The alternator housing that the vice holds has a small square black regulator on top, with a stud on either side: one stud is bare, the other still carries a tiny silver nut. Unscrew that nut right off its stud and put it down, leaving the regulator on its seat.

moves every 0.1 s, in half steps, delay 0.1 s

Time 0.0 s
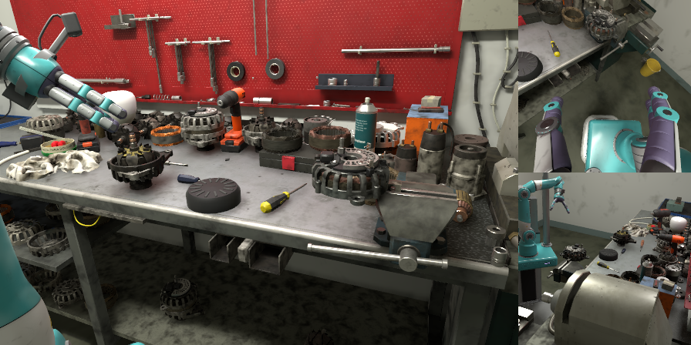C522 R450527369574565515541474412106t500437622i510562623m490562623e442505306

hold
R500496500
R500484500e500484500
R500470500e500466500
R500456500e500458500
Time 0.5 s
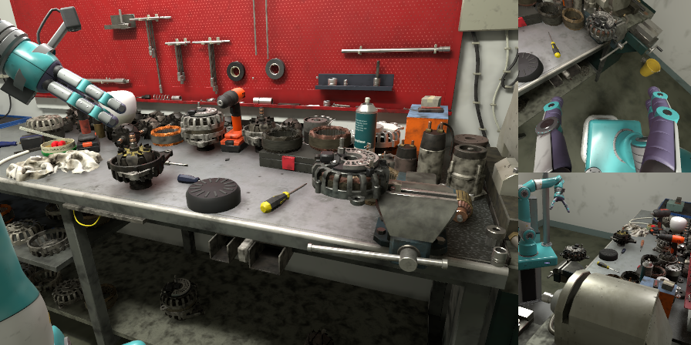C522 R450523369574565515541474412106t500437622i510562623m490562623e442502306

R500446500e499458502
R500450500e499458502
R500458500e500458500
R500460500e500458500
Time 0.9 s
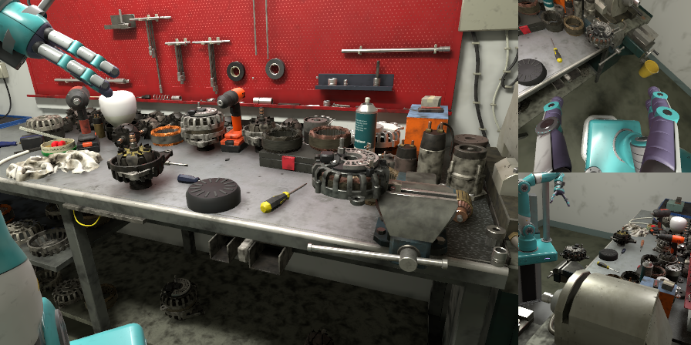C522 R450513369574565515541474412106t500437622i510562623m490562623e441493307

R501458498e500458500
R501458498e500458500
R500458500e500458500
R500462500e500458500
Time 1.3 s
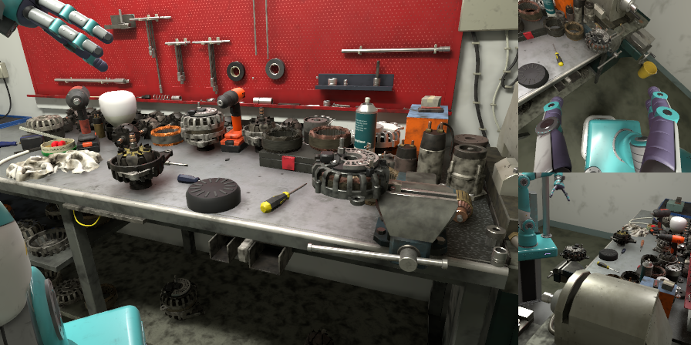C522 R450503369574566515541474412106t500437622i510562623m490562623e441483307

R500474500e501460496
R500488500
hold
hold
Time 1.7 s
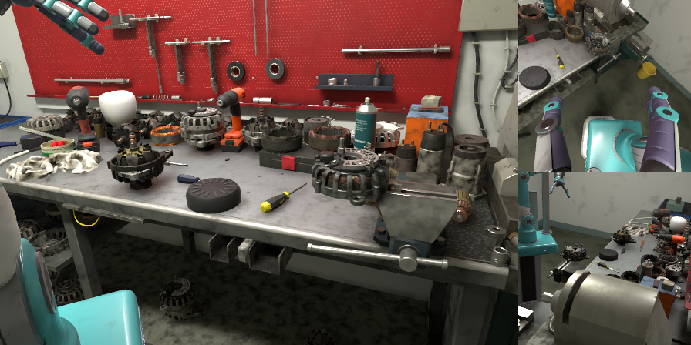C522 R450500369574565515541474413106t500437622i510562623m490562623e442478306

hold
hold
R511508510487496501500t500507500i500493500m500493500
R524516522475490506500t500512500i500488500m500488500
R528520527471488509500t500511500i500489500m500489500
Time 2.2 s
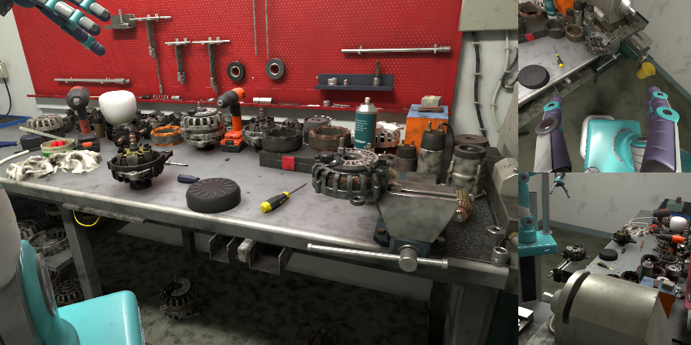C522 R453502372572568511544466417099t500442623i510556624m490556624e440478308

R530520528471486509500t500510499i500490499m500490499
R532522529471484510500t500507499i500490499m500490499
R536524528472484513500t500506500i500489500m500489500
R540524530476484514500t500505500i500488500m500488500
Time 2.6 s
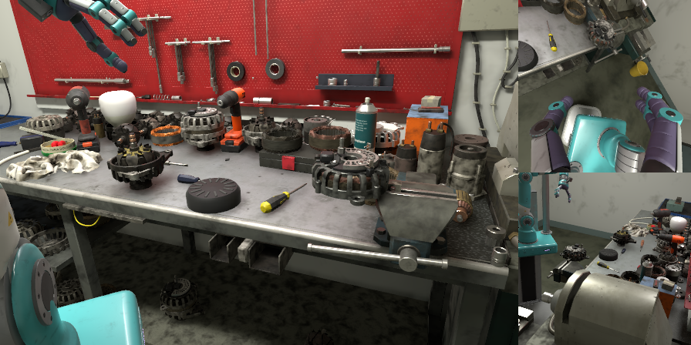C522 R459506377566575503554455430078t500452622i510545623m490545623e438478314

R545526529477482515500t500506500i500488500m500488500
R550528531479480516500t500507500i500488500m500488500
R557528532482480519500t500508500i500488500m500488500
R565530532486478520500t500509500i500489500m500489500
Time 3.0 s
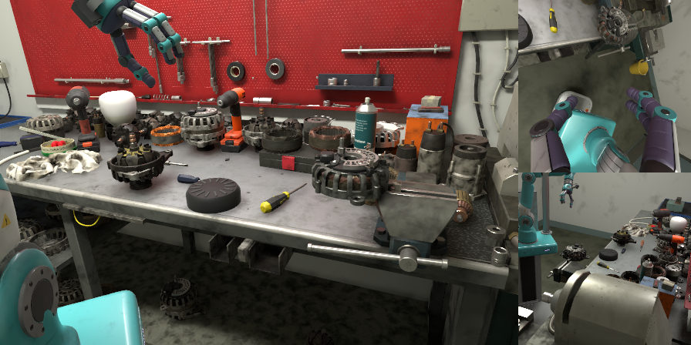C522 R469513383556583498569452446059t500459622i510532623m490532623e439479321

R572532531489478519500t500509500i500495500m500495500
R579532529493476519500t500509500i500495500m500495500
R587530525498476518500t500512500
R590528521503478516500t500510498i500490498m500490498
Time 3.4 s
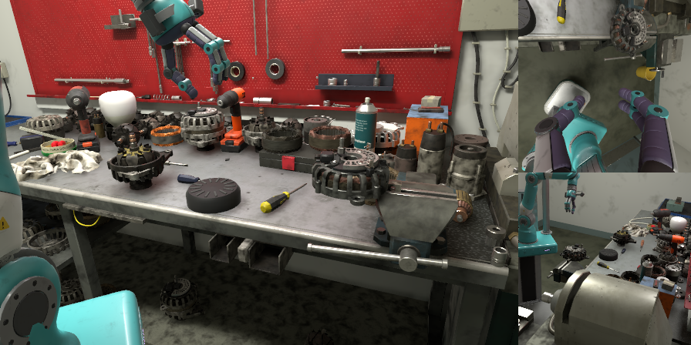C522 R488521391541591501585462465038t500471622i510523623m490523623e445481328

R593526515506480513500t500502500i500499500m500499500
R595522509509482510500t500506499i500496499m500496499
R595518503511482506500t500501501i500503501m500503501
R595514497512484502500
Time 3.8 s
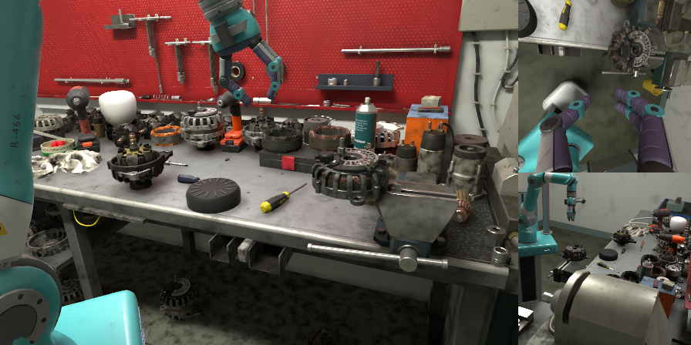C522 R506526393533594510592470474028t500477622i510519623m490519623e454483332

R595512492513488499500
R595510486514490497500
R587508483513490494500
R554504488
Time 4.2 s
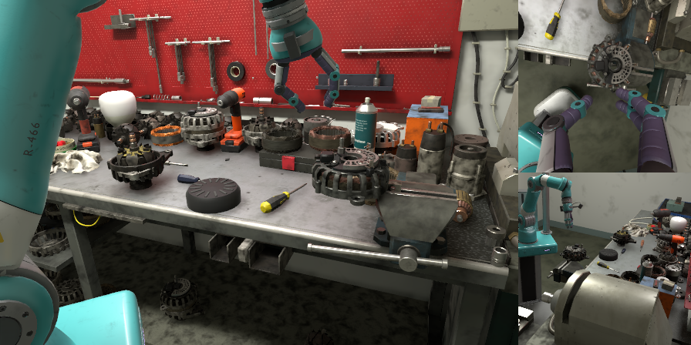C522 R529528391532592523594472481030t500477622i510521623m490521623e463486333

R517500495
hold
R498500499
R500502500500498500500
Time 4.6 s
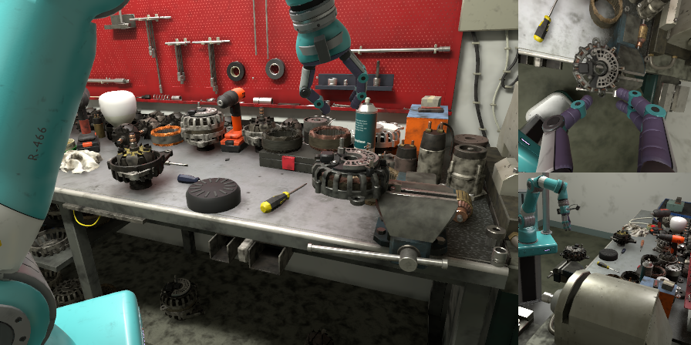C522 R531529390533591524594471482030t500477622i510522623m490522623e464486332

R499516508496490494500
R501532515492482488500
R500538517488478485500
R500540517489476483500
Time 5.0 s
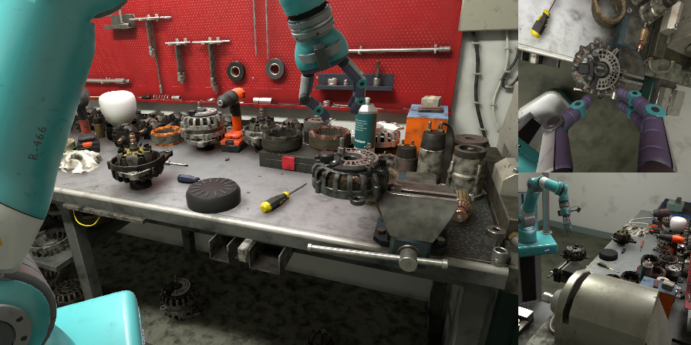C522 R531534393537590523593464494030t500477622i510522623m490522623e463486333

R500540517489476483500
R500536517488478485500
R500522511493488491500
hold
